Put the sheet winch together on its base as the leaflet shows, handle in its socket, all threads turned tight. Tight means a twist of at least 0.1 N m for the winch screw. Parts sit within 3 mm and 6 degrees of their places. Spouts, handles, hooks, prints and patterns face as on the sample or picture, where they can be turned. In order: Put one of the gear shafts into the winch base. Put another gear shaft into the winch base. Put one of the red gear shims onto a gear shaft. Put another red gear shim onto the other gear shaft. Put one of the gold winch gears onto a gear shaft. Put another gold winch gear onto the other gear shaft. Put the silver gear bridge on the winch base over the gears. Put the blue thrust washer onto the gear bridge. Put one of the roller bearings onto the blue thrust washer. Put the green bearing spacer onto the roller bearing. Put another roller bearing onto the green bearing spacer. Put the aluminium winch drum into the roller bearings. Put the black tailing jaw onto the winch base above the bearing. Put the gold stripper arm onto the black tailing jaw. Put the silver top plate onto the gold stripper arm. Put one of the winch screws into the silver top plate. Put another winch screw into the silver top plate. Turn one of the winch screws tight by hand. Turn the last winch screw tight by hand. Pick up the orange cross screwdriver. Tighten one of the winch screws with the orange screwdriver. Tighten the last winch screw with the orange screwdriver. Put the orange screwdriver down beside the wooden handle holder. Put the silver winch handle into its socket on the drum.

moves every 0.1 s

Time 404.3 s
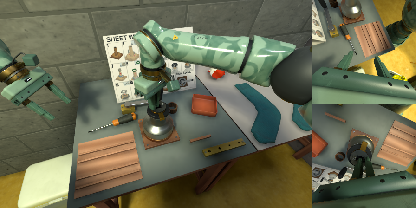C546 R497592337500600501433501425010e559536300 L424589329556581484473499404063e370531271 E506546

hold
hold
R499499499500499500510
R499499499500499500508
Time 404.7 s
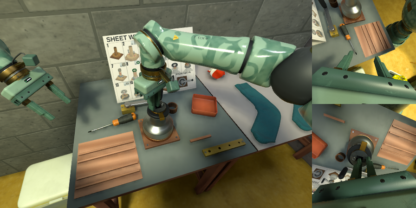C546 R496592337500600501433501426020e559536300 L424589329556581484473499404063e370531271 E506546

R500499499500498500500
R500500499500486500500
R501500500500471500500
R500499500500458500500
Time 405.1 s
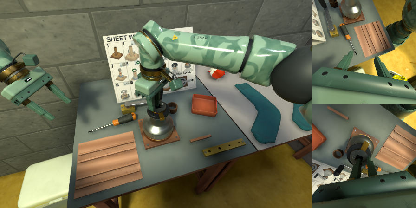C546 R496592337500600501450501413018e559535300 L424589329556581484473499404063e370531271 E506546

R500499500500451500500
R500499499500448500500
R501499499499447500500
R501499500500447500500
